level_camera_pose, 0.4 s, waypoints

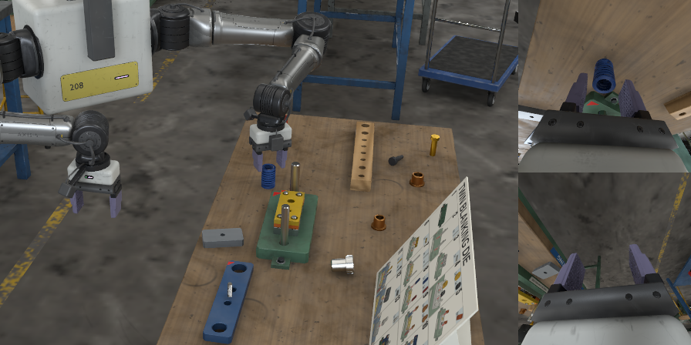R -319 867 1394, 0 100 0, -99 0 17, 72. L 52 935 1733, 0 100 0, 93 0 36, 52. Base. Camera 1003, 1 49 87, 100 -3 0
R420717599500600500401500517072 L513734683500600500593500536052 B500500500

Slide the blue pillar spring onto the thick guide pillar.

L513737683500600500593500537052
